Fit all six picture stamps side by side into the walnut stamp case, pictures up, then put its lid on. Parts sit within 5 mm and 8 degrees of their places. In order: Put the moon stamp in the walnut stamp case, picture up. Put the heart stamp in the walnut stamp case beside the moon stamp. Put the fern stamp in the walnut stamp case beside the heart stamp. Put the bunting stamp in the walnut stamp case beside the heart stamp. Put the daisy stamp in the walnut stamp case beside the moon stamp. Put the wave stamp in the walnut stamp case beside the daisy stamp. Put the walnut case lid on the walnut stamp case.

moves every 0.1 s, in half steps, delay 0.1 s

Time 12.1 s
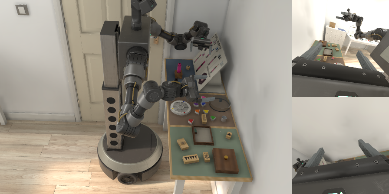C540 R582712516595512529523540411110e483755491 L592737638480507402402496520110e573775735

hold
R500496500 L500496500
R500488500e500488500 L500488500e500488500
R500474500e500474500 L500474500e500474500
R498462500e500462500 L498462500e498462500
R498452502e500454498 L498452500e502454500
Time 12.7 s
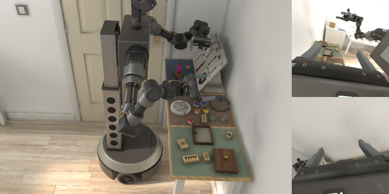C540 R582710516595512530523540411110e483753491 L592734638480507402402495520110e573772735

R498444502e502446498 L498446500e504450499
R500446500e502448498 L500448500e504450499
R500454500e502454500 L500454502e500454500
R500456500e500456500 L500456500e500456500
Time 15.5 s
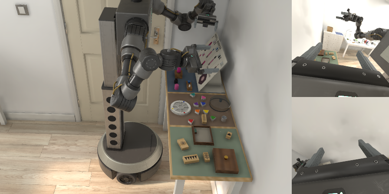C540 R576669512596512525519540410110e478712491 L592694633476507403403495524110e576731732

R495500497 B500500456
B500500449
B500500443
B500500437
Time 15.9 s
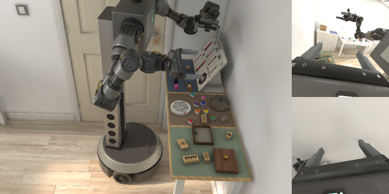C540 R553669497599512510504540408110e452712493 L588694615461507408408495539110e589731714

L498500498 B500500433
R498498500 B500500427
B500500423
B500500420
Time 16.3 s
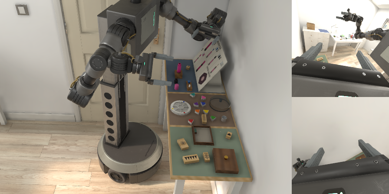C540 R525669486599512492488540409110e429712499 L580694595445507417417495555110e598731696

R498500500 B500500417
B500500416
B500500415
B500500413
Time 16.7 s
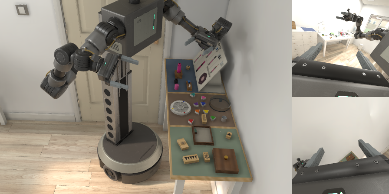C540 R485669479594512468466540415110e395712514 L565694572426507433432495574110e607731666

B500500414
B500500416
B500500418
R500498502 B500500421
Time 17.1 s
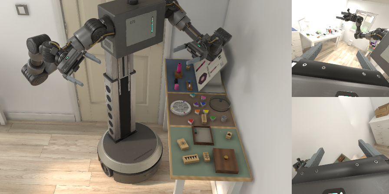C540 R443669482583512446446540426110e365712539 L544694552412507453453495588110e608731632

B500500425
B500500429
B500500433
B500500440
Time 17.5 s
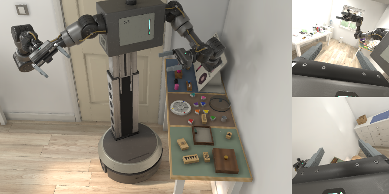C540 R404669495568512427430540441110e340712573 L519694539403507476476495597110e599731597

B500500445
R504500499 B500500452
B500500459
B500500466
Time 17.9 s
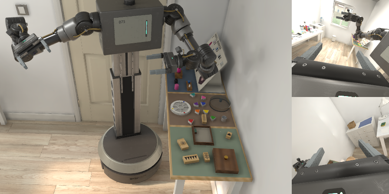C540 R385669506557512419422540451110e333712590 L504694534401507489489495599110e593731583

L504500499 B500500474
R504498499 B500500482
L504500501 B500500490
B502500497
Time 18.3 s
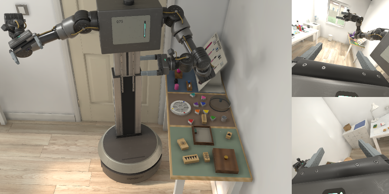C540 R376669513551512415419540457110e329712602 L497694532400507496496495600110e587731574

B511500500
B523500501
B536500501
B547500501
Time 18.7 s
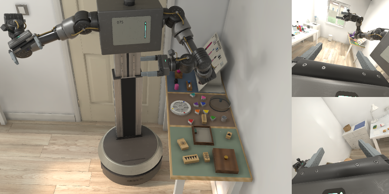C540 R377668509551512415419539457110e329712598 L498693528400507496496496600110e588731569

B556500500
B562500500
L502500498 B564500500
B564500501
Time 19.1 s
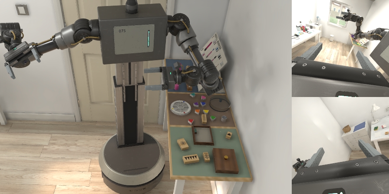C540 R382669483551512415419540457110e333712576 L502694502400507496496495600110e592731547

B562500501
B555500500
B547500500
B537500500
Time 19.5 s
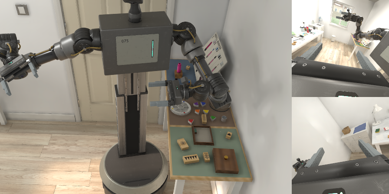C540 R386669457551513415419540457110e338712551 L507694477400507496496495600110e597731522

B524500500
B511500500
B502500504
B499500511
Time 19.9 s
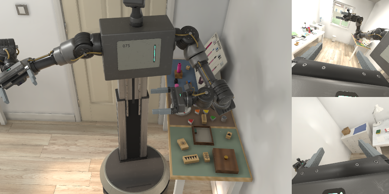C540 R388669449551512415419540457110e340712539 L509694468400507496496495600110e599731511

B499500520
R505500495 B500500530
B500500538
L506502497 B500500546
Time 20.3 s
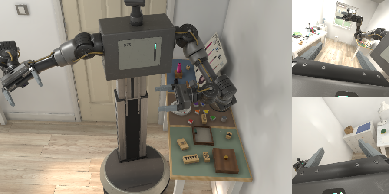C540 R399669442558512420423540450110e344712527 L518694471401507488487495599110e605731521

B500500553
R501498506 B500500559
L501498504 B500500566
R504500499 B500500570
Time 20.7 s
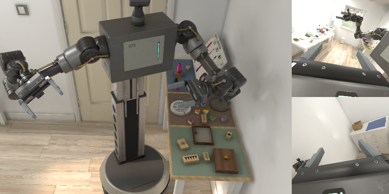C540 R421669431569512429431540439110e352712510 L534694477404507473473496596110e611731535

B500500575
R504500499 B500500580
B500500583
B500500584
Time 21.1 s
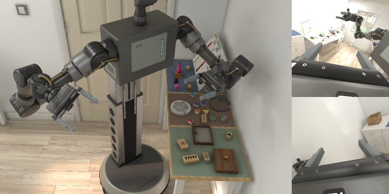C540 R457669419584512446446540425110e371712482 L557694490412507453452495588110e619731563

R500498502 B500500585
L500500502 B500500585
B500500582
B500500581
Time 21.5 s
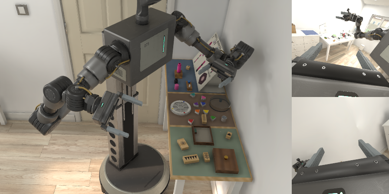C540 R504669417595512472469540414110e408712451 L580694513429507430430495571110e619731604

B500500578
B500500574
B500500569
B500500564
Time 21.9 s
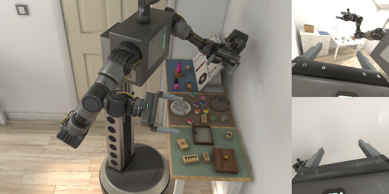C540 R536669423599512491487540409110e431712439 L592694532444507417417495556110e613731626

B500500558
R498500500 B500500551
R496500499 L498500498 B500500544
B500500535
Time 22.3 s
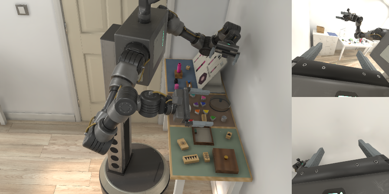C540 R562669433599512507502540408110e458712431 L599694550458507409409495541110e604731647

B500500527
R498500498 L499498496 B500500519
R498500498 B500500510
R496500499
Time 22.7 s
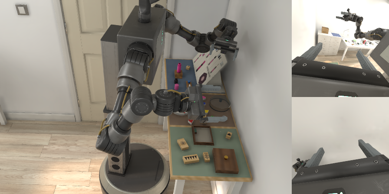C540 R573669439598512514508540409110e470712429 L601694558465507407406495535110e598731656

L498500498
hold
hold
hold
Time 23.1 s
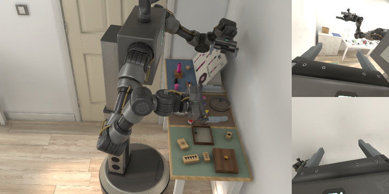C540 R572669439598512515509540409110e471712429 L601694557465507406406495534110e597731657

hold
L502502502
L505510507503496506500
L515526516510490512500
L526546530516484521500
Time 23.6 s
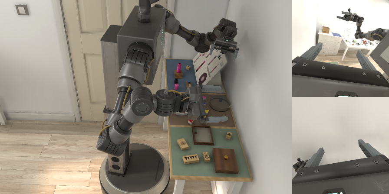C540 R572669439598512515509540409110e471712429 L602695558467508406406493533110e597732657

L535566545521480529500
L539584558527474538500e465518574
L542600574533466545500e457516587
L541618590538458554500e445514600
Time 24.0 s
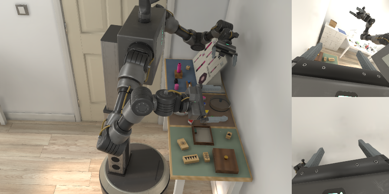C540 R572669439598512515509540409110e471712429 L609709568479517404407467514110e592735668

L536630607541452558500e436508605
L530640629544446563500e427498615
L519642647546442565500e422486618
L505642664547436567500e418468619
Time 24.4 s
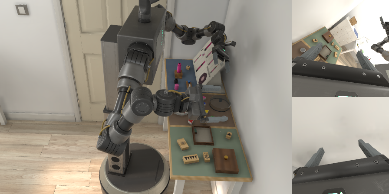C540 R572669439598512515509540409110e471712429 L615736591500540408431434471110e579737689

L494634676549430566500e416452617
L477622687550428562500e419436610
L465606696551424556500e423418601
L455586697552424550500e431404590
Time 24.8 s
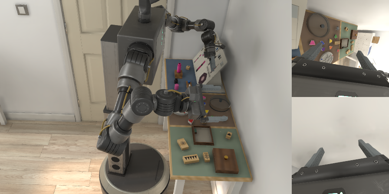C540 R572669439598512515509540409110e471712429 L613762627515571432490432427110e562728712

L451564698551424544500e443392576
L448542693551426535500
L447522678549430526500
L451504664548436518500
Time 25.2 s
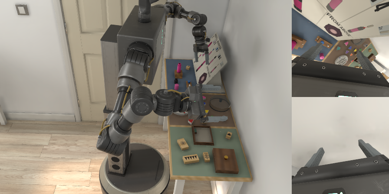C540 R572669439598512515509540409110e471712429 L602774667517594470548466420110e549707729

L456488648545442512500
L463476631542448507500
L472468613539454501500e511406502
L478466593534464498500e515418493
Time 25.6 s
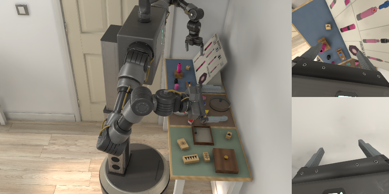C540 R572669439598512515509540409110e471712429 L593771698515598510581494442110e547679734

L483466576530470497500e519430491
L489468561523476494500e514442489
L494472544517484495500e514456489
L495484529511488496500e511472492
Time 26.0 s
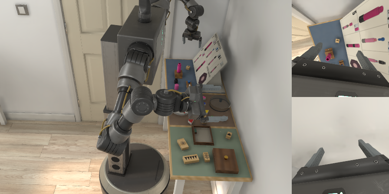C540 R572669439598512515509540409110e471712429 L591765710515595528589499455110e550668732

L497488517508494499500
hold
hold
L500500500500500500500
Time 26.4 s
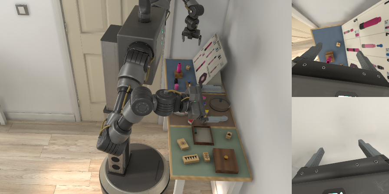C540 R572669439598512515509540409110e471712429 L590763713514593533591500459110e551664731

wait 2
Le494506503
Le491520506
Le487530508
L500504502500500500460e489534508
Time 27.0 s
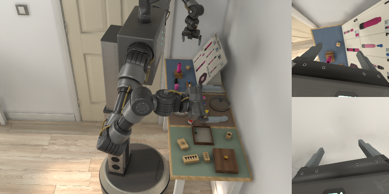C540 R572669439598512515509540409110e471712429 L590763713515594532591500459110e550667732

L498516502500500500460e495528505
L500530502500500500460e497534505
L498548502500498500460e481590509
L498566502500498500469e473618509
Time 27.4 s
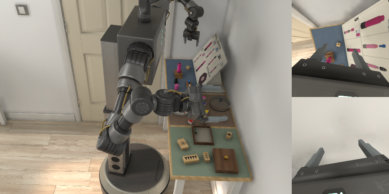C540 R572669439598512515509540409110e471712429 L590768713514594532591500459066e547677733

L500586498e484612499
L500598500e495584493
L502604500
L500600500
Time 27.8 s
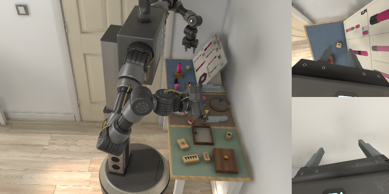C540 R572669439598512515509540409110e471712429 L590785713514594532592500460049e545693733

L498590500
L498574500
L500554500
L500538500
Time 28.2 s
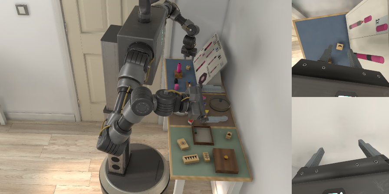C540 R572669439598512515509540409110e471712429 L590802714514594532592500460049e543706731

L500518500
hold
L500500500
hold
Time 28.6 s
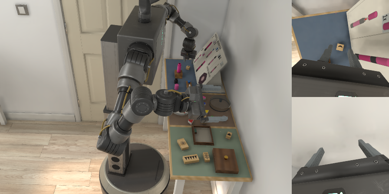C540 R572669439598512515509540409110e471712429 L590806713514594532592500460049e542710730

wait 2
L502508500
L502518502
L502530502
L502536502502502498500
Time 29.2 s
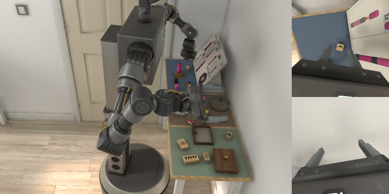C540 R572669439598512515509540409110e471712429 L590807714514594532592500460049e542711729

L504542501
L502540502
L502530500
L500520500
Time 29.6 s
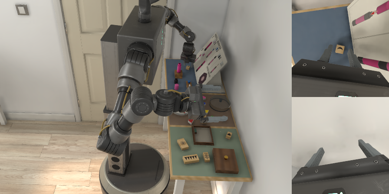C540 R572669439598512515509540409110e471712429 L591815714515593533591500459049e540717728

L500510500
hold
L500500500
hold
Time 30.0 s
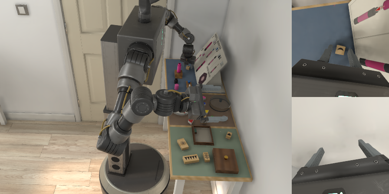C540 R572669439598512515509540409110e471712429 L591818714515593533591499459049e540719727

hold
L500500500500500500460
L500500500500500500460
L500500500500500500460
L500500500500500500467
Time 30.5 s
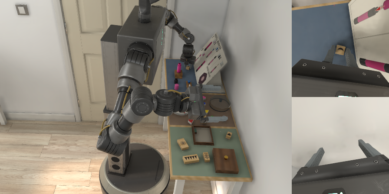C540 R572669439598512515509540409110e471712429 L591818714515593533591500459027e540719727

hold
hold
L500492498
L501480496500502500500
L502468489500506500500
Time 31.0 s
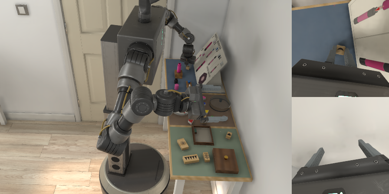C540 R572669439598512515509540409110e471712429 L591817714515593533591499459026e540718727

L502464477500510500500
L501464463500516502500
L501466449500524502500
L502472433500530500500
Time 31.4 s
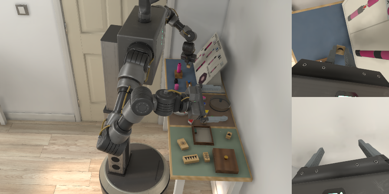C540 R572669439598512515509540409110e471712429 L591810708518593531587500451026e541715728

L502484420500536500500
L502494412500540500500
L502498410500542500500
L504498410500540500500
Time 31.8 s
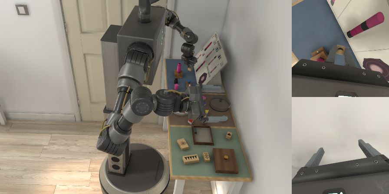C540 R572669439598512515509540409110e471712429 L592807690526593525569500428026e544722724

L504498408500540500500e523542469
L502498408498542500500e533526470
L502498410498542500500e544516472
L502498408500540500500e553518466
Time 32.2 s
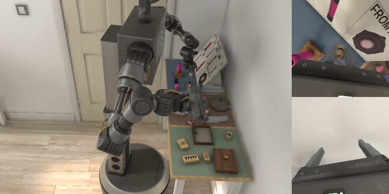C540 R572669439598512515509540409110e471712429 L592807674532593517549500413026e548727720

L501498406500540500500e558518459
L502496408500540500500e557516457
L500496409500542502500e561516454
L500496409498540502500e560512450
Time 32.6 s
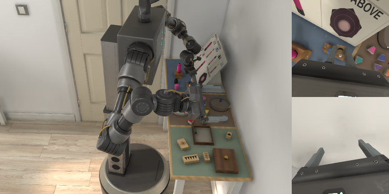C540 R572669439598512515509540409110e471712429 L593806655536593508522500402026e559731712

L500498409498540500500e560506448
L500498409500540500500e563504446
L500498409500540500500e563500442
L500496411500540500500e560496440
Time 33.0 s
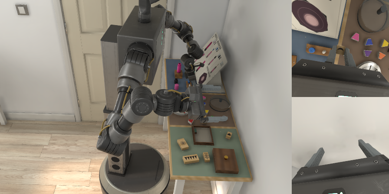C540 R572669439598512515509540409110e471712429 L593806636536593497493500400026e571733701

L498498409500542500500e560492440
L497496407500542502500e556496437
L498496409500540502500e541504438
L498496411498540500500e526508442
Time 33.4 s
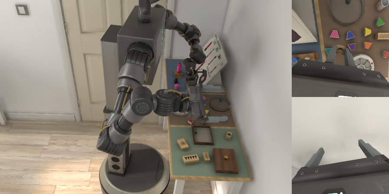C540 R572669439598512515509540409110e471712429 L593805618533593487464500407026e584732689

L498498411498540500500e522512443
L498496409500540500500e524514441
L498496409500540500500e519510438
L496496409500542500500e519506440
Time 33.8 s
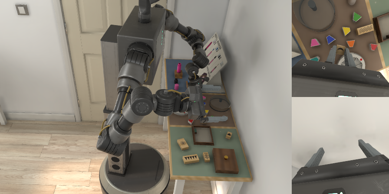C540 R572669439598512515509540409110e471712429 L593805597528593478437500422026e590735673

L496496409498542500500
L496496411498540500500
L496496411500540500500
L496496411500540500500
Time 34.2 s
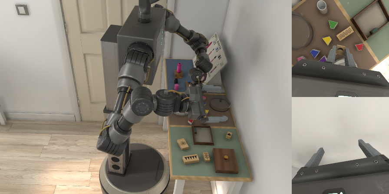C540 R572669439598512515509540409110e471712429 L592804581521593471419500441026e593735663

L496496409500542500500
L496498411498542500500
L498500409498540500500
L498504409500538500500
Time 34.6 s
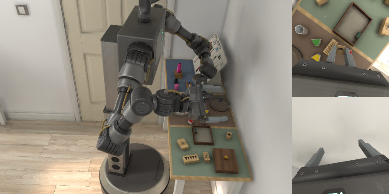C540 R572669439598512515509540409110e471712429 L592804560510593466405499470026e597734645

L497508405500538500500
L496514409500536500500
L495516420498530498500
L496514436498524498500
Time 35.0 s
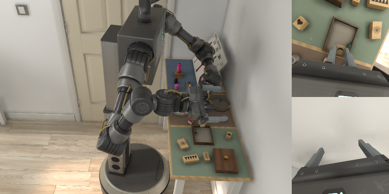C540 R572669439598512514509540409110e471712429 L591806544502594465400499492026e597733631

L498512454498516500500
L499510470500510500500
hold
hold
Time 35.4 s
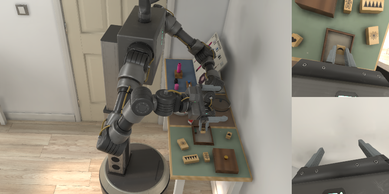C540 R572669439598512515509540409110e471712429 L591809535499593464400500503026e595731620

L500500502
hold
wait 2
L500502500
L500506500
